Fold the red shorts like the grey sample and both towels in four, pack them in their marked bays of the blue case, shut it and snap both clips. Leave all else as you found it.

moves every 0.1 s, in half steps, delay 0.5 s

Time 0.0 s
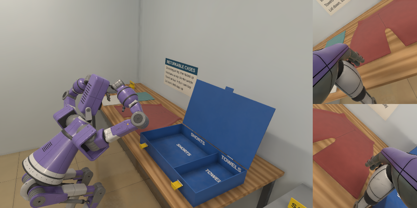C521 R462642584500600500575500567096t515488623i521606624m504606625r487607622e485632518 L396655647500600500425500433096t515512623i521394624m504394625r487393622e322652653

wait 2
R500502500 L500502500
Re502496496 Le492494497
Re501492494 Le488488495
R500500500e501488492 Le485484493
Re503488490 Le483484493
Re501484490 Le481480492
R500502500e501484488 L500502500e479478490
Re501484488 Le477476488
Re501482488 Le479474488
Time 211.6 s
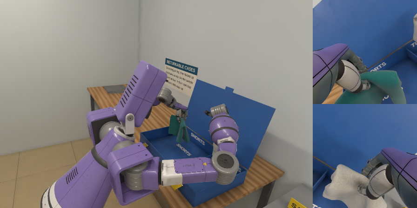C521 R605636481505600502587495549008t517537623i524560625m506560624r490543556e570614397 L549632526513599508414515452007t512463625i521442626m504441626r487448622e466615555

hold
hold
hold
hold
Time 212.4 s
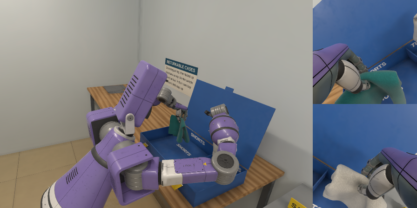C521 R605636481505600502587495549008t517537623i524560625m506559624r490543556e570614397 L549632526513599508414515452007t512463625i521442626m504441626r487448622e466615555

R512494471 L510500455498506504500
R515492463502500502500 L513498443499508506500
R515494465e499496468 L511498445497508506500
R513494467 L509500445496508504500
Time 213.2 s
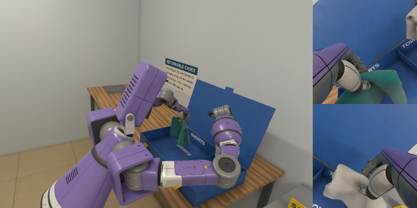C521 R607634475504600503587495549008t517537623i524560625m506559624r490543556e570615393 L551632517510599506411512456007t512464625i521442626m504441626r487448622e472614553

R513496469 L509500445496508504500e534486477
R513496469 L507500445499508506500
R513496469 L507500445499508506500
R513498469 L507500445496508504500
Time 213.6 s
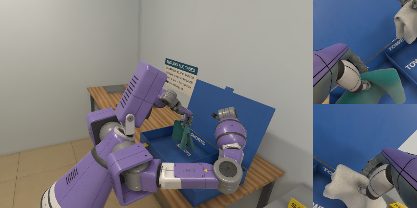C521 R610633468504600503587495549008t517537623i524560625m506559624r490543556e570614387 L553632505506600504408507462007t512464625i521442626m504441626r487448622e480613549

R514498471 L507500445496506504500
R515498469 L507500441
R517498466 L509502437498502502500e537480461
R517498464 L508504433e529466461
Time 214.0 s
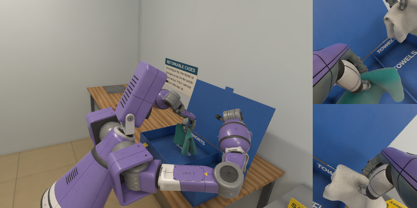C521 R613632461504600503587495549008t517537623i524560625m506559624r490543556e569615382 L554632494502600502406503467007t513464625i521442626m504441626r487448621e488611544

R517498464 L508504431498500502500e530464455
R517498464e494498476 L508504433
R517498464e492496477 L508508431498500502500e532474449
R515498469 L507508437e524472454
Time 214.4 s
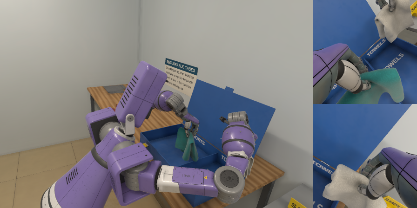C521 R616632454504600503587495549008t517537623i524560625m506559624r490543556e568615377 L556632481500600500404500471007t513464625i521442626m504441626r487448621e496609538

R512498473 L503510444498500502500e521478458
R510498477 L500510452
R508500481 L499512460
R505500490 L494516472498500502500
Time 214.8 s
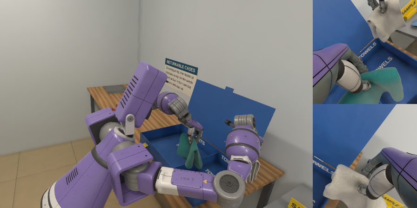C521 R620632447504600503587495549008t517537623i524560625m506559624r490543556e567616373 L558634467498600499404498471007t513464625i521442626m504441626r487448621e503603528

R504500496 L491522483
L489532491496500504500
R500500500 L487546493
L490558495498500504500
